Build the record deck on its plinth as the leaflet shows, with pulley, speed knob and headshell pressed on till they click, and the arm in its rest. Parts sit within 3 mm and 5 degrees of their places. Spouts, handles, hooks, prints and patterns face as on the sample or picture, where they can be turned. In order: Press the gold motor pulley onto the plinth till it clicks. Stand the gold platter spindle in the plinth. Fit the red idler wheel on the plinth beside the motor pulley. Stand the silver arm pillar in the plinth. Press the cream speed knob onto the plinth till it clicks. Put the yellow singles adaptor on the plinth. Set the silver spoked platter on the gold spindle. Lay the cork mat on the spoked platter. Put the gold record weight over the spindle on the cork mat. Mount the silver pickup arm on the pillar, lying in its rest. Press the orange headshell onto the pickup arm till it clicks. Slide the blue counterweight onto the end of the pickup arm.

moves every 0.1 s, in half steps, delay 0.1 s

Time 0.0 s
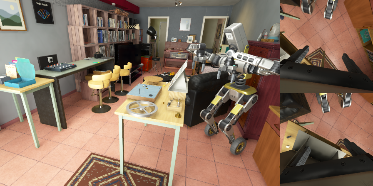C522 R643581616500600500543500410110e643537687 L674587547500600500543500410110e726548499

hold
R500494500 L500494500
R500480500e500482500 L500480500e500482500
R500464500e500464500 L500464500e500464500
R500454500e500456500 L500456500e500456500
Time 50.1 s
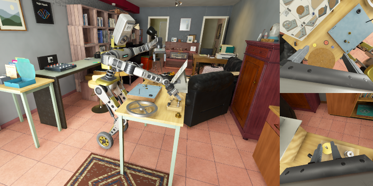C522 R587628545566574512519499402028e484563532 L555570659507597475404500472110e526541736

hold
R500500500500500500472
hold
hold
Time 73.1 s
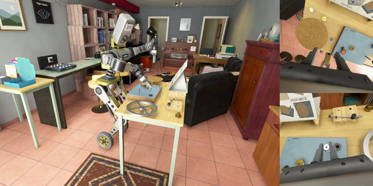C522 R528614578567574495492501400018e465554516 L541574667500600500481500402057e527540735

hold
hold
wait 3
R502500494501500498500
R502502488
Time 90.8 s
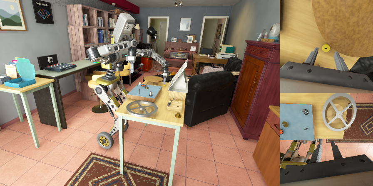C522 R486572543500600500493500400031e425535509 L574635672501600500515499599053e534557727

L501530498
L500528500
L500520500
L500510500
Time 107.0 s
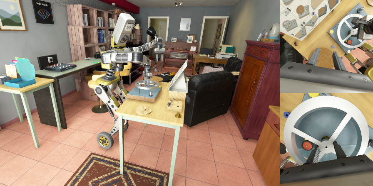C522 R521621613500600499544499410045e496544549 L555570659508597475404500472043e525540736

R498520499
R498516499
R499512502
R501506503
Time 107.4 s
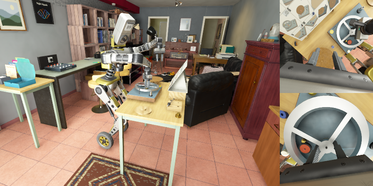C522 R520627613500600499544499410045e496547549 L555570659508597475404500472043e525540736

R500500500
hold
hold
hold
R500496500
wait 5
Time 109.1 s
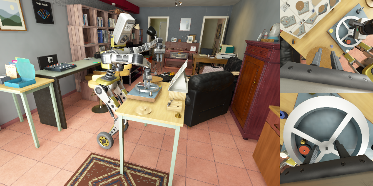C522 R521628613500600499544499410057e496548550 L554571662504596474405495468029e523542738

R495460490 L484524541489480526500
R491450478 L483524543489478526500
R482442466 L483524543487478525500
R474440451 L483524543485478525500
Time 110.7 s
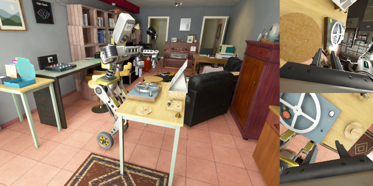C522 R498585567500600500544500410057e449531513 L542593698479559422465421449029e483559757

R461458422 L490530541475478513500
R467464430 L492530542475478513500
R471470442 L494530544475478513500e475518498
R480480459 L494532544475478511500e484526497
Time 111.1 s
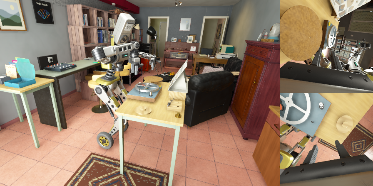C522 R489576550501600500544500410057e431535509 L540600707488542410482410461029e476561757

R489486475 L494532542474480508500
R496494488 L494536542474480508500
L494542544474478508500
L494552542475480506500
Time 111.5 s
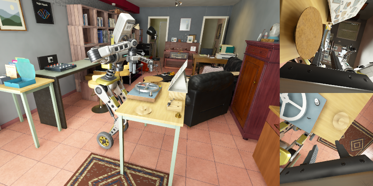C522 R486573544500600500544499410057e426537509 L539607717501522403494403478029e473566756

R500500500 L496560539478482503500e504566482
L496560530483486501500e491602465
L496556520487490502500e492608455
L498548512491492503500e503582459
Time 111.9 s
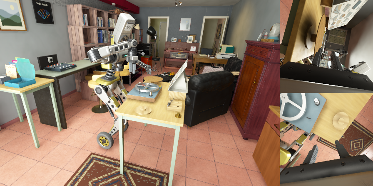C522 R486573544500600499544499410057e426537509 L537619726514506401498400494029e473581752

L501538511493494502500e512552470
L499526508496496501500e513532479
L501512504e506516489
hold
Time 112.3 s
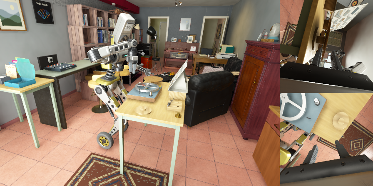C522 R486573544500600499544499410057e426537509 L537628728519499402500400501029e475594745

L500500500
hold
hold
L502500494
L502498488
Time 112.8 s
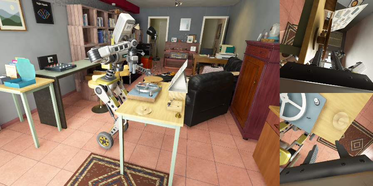C522 R486573544500600499544499410057e426537509 L537628728519500402500400500029e475595745

L503498480
L505498472
L506500464
L506500462
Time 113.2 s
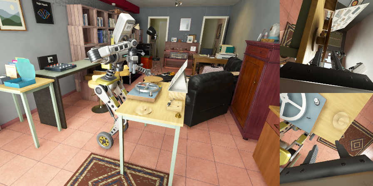C522 R486573544500600499544499410057e426537509 L538628724519500402500400500029e472595744

L504500468
L504500476
L503500484
L503500492
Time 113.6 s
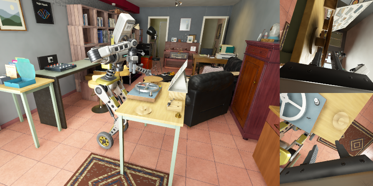C522 R486573544500600499544499410057e426537509 L539628717519500402500400500029e470596743

L501500496
hold
hold
L500500500500500500471
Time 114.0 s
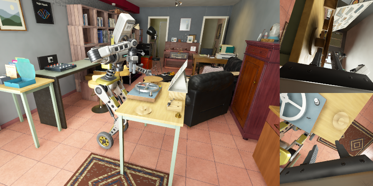C522 R486573544500600499544499410057e426537509 L539628716519500402500400500029e469597743

hold
hold
hold
hold
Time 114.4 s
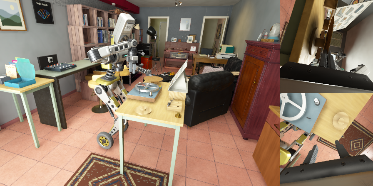C522 R486573544500600499544499410057e426537509 L539628715519500402500400500001e469597743

hold
L500494500
L500490500
L501480498
L500470494500502500500
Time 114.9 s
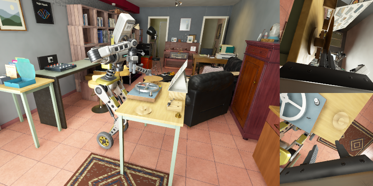C522 R486573544500600499544499410057e426537509 L539626715519500402500400500001e469596743

L499456485500508500500
L496446473500514500500
L496438461500522500500
L496434450500528500500
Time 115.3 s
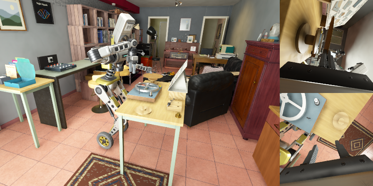C522 R486573544500600499544499410057e426537509 L539616711511500401500400500001e467592746

L496432444498530499500e526482511
L494432441498532499500e533486509
L495432439500534500500e543482510
L495434439500532500500
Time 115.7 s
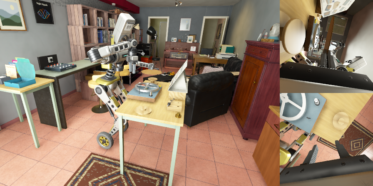C522 R486573544500600499544499410057e426537509 L538601698488500401500400500001e473588749

L494436441498532499500
L494440447500532500500
L497450459500526500500e564414524
L497464465500520500500e562394523
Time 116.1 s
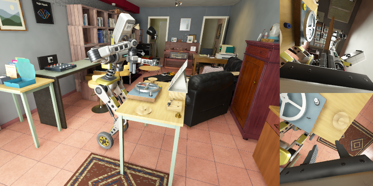C522 R486573544500600499544499410057e426537509 L537588686464501407500400500001e484582751

L499470466499518502500e557422506
L499464464498518499500e554444495
L498456455498524499500e565434488
L496450448500530500500
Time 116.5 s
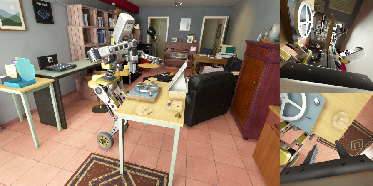C522 R486573544500600499544499410057e426537509 L536580678451500413500400500001e497564753

L498448444500532500500
L496450448500532500500e574448462
L498458455499528502500e561466462
L499468464499520502500e544482468
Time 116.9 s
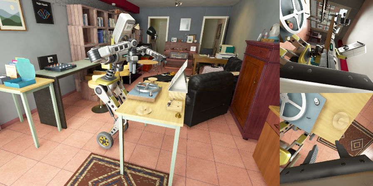C522 R486573543500600499544499410057e426537509 L535569667431500427500400500001e514550746

L499476477500514500500
L499486485500508500500
L500494494
hold
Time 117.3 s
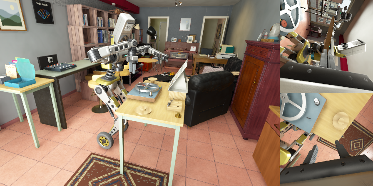C522 R486573543500600499544499410057e426537509 L535565662425500434500400500001e521546741

hold
hold
L499504496
L501512492
L501522485e508510494
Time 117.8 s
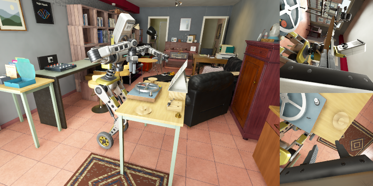C522 R486573544500600499544499410057e426537509 L535565662425500434500400500001e521546741

L501530477500498500500e511518493
L500542468500496500500e514518490
L500554462500494500500e521514482
L501564454500494500500e528510473
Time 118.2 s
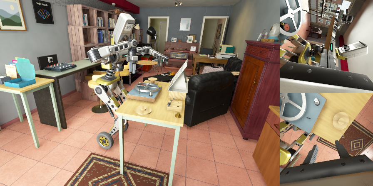C522 R486573544500600499544499410057e426537509 L535572657426500433500400500001e524549738

L500572449500494500500e535512463
L500576449500494500500
L500578449500494500500
L500576449500494500500
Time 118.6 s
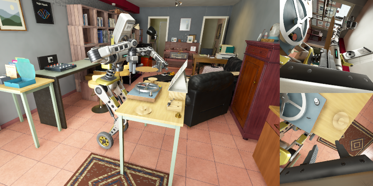C522 R486573543500600499544499410057e426537509 L535587646429500430500400500001e531552731

L501574452500494500500
L501568458500494500500
L499562464500494500500
L499550470
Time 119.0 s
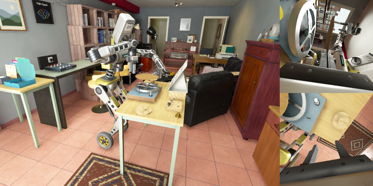C522 R486573544500600499544499410057e426537509 L536603636432499427501400500001e538560721

L501540477501498498500e511514472
L501528485501498498500
L499518489500498500500
L500510494
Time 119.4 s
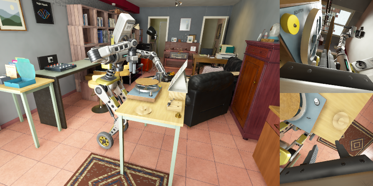C522 R486573544500600499544499410057e426537509 L536612631433500426500400500001e540564715

hold
L500500500
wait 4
L500502500
L500506500503500499500
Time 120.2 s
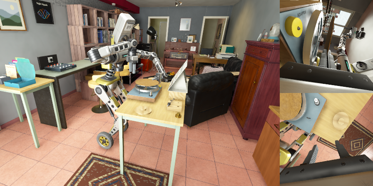C522 R486573544500600499544499410057e426537509 L536614630433500425500400500001e541565714

L498510499503500497500
L498512499503500497500
L500516500503500497500
L500516500
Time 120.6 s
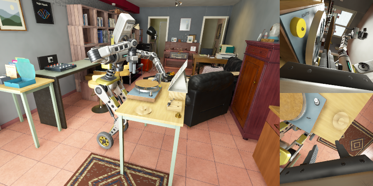C522 R486573544500600499544499410057e426537509 L535616630434503425498400498001e541566714

L500516500
L500512500
L500510500
L500510500
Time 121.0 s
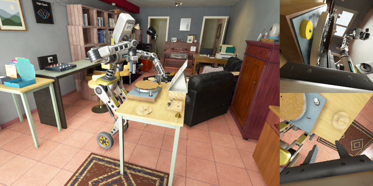C522 R486573544500600499544499410057e426537509 L535619630433504425497400497001e541567713

hold
L500504500
hold
hold
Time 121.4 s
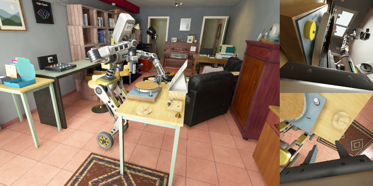C522 R486573544500600499544499410057e426537509 L535621630434504425497400497001e541568712

hold
R510504495501502498489 L500500500501500498510
R522510491501506496500 L500500500501500498508
R538520481503512492500 L501500503
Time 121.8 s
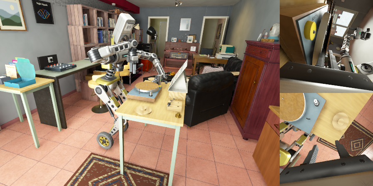C522 R488573543501600500543499410057e426537509 L535621630434505425496400497011e541568713

R555528474504516487500e504502499 L503500505
R570536468506522483500 L508500509
R580540463506524481500 L511500510
R583544460506524481500 L513500513
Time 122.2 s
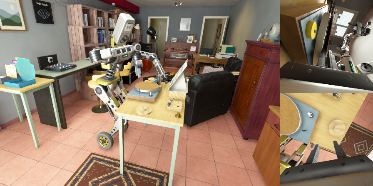C522 R500580537511599503530499405046e428538508 L536621631434505425496400497009e541568713

R583544460504526480500 L514500515
R583544460503526480500 L517500518
R585546459501526479500 L520500522
R586548457501526479500 L523498527502500501500
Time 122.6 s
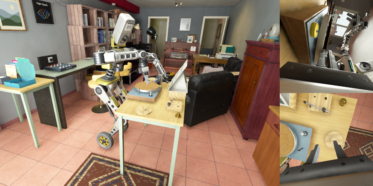C522 R519590528525597502511500401046e434541508 L540621635434505425496400497009e540568714

R584550458501526479500e537512504 L522494528505500497500e500486506
R584552458499526478500e540512505 L518486529509500492500
R584552456499524478500e546518507 L512478527513500487500
R584552456497524478500 L504470525518502483500e480462546
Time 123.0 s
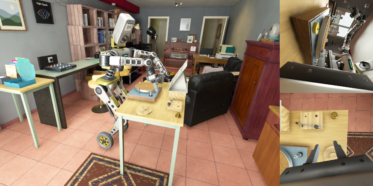C522 R537601519539592496492500400046e443544509 L544619641434511425493401492009e540565716

R582554456496526480500 L497464520523502480500e478452547
R582556458496526480500 L496460518527500477500e473448548
R584558456494526479500 L494460517527500477500e470456547
R582558456492526478500 L494460519525500477500e469468542
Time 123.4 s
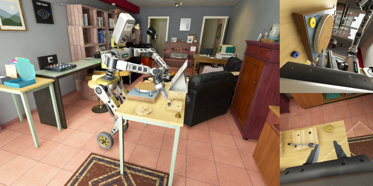C522 R555613510550586486473500404046e455549512 L544611645437534430477406474009e535555726

R580556457492526480500 L496462520525500477500e468470538
R572552461493522483500 L496460518527500477500
R561544468494520485500 L496462520526502479500
R544532475496514488500 L496462520526502479500
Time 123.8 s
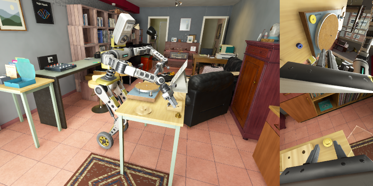C522 R571625501557578473457499410046e470558519 L543602649446557439462418457009e528548734

R528520484496510492500 L496462520525500477500
R513508494 L496462520525500477500
R506500500 L495464521527500477500
L497464520527500477500
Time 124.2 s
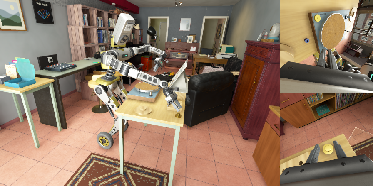C522 R576629498558575467451500413046e476563525 L542594654457576452449436443009e524544738

R500500500 L499464521526500479500
L499464523526500479500
L497464522527500477500
L497464520525502477500
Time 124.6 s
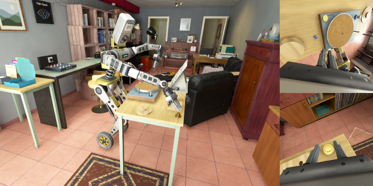C522 R576628498558575467451500413046e477563525 L541586659472591468440458432009e522540739

L497464520527502477500
L499464523527500477500e499464489
L499464523524500479500
L497468520522500480500
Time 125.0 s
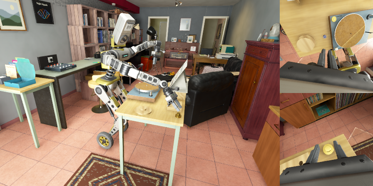C522 R576628498558574467451500413046e477563525 L541578663489599487435483426009e522534738

L499474516520500484500
L499480510514500490500
L498488506508500494500
L499494504
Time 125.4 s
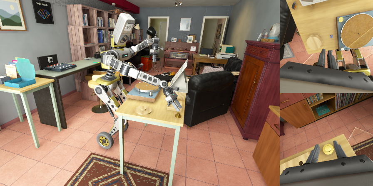C522 R576628498558575467451500413046e477563525 L541572666499600499434499425009e522529736

hold
hold
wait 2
R500506500
R502514501
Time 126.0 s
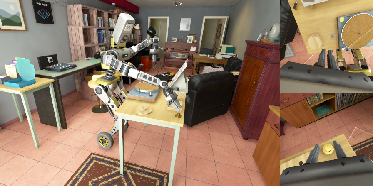C522 R576629498558574467451500413046e477563525 L540572667500600500434500425009e522528736

R502526501
R502532501501500498500
R503532499
R500528500
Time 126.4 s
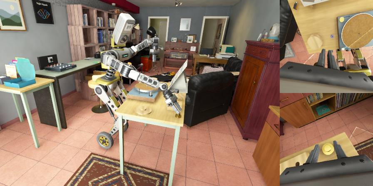C522 R577634498559574468451500413046e478566527 L540572667500600500434500425009e522528736

R500520500
R500512500
hold
hold
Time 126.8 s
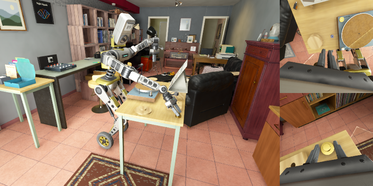C522 R577638498559574468451500413046e479569529 L540572667500600500434500425009e522528736

R500500500500500500465
hold
hold
hold
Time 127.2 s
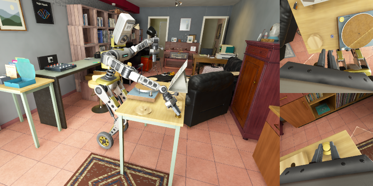C522 R577638498559574468451500413023e479569529 L540572667500600500434500425009e522528736

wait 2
R500492500
R500484500
R499466502500498500500 L500500500
R496454511500496500500
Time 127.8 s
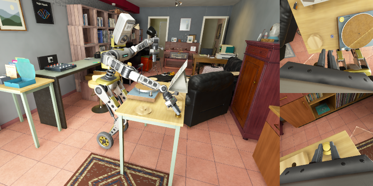C522 R576636498559574468451500413023e478569528 L540572667500600500434500425009e522528736

R491442527500492500500
R485440544500488500500
R478440560498482499500
R473446575500478500500
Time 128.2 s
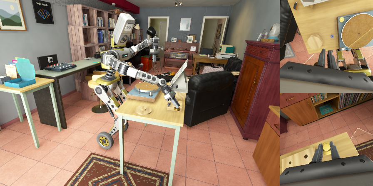C522 R574624505561574472458500409023e473561522 L541572667500600500434500425009e522528735

R470452583501476498500e462464475 Le500500500
R469456587501474498500
R466464590500472500500
R464470594500472500500 L500500500501500498500
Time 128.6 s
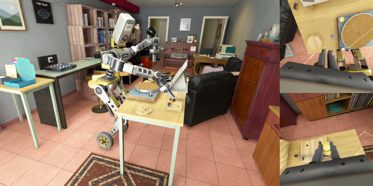C522 R567615523565574483475500403023e465554516 L541572667500600500434500425009e522528735

R464478595500472500500
R464480595502470501500
R463482597502470501500e492484497
R463484597500472500500
